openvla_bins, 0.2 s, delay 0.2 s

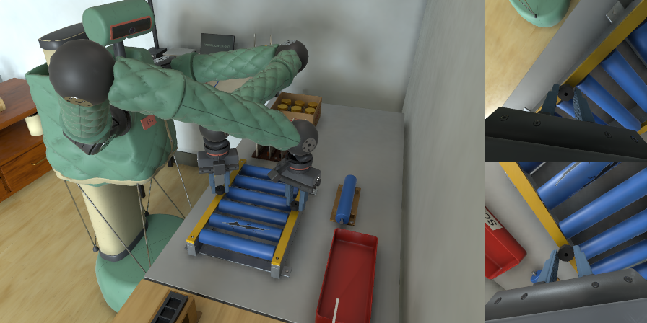R 146 115 1044, 3 83 55, -79 -32 53, 29. L -66 77 1113, 2 83 56, 99 -10 11, 28. Base. Camera 760, -3 -83 -55

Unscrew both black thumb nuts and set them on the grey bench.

128 128 128 128 128 130 32 128 128 128 128 128 128 32 128 128 128
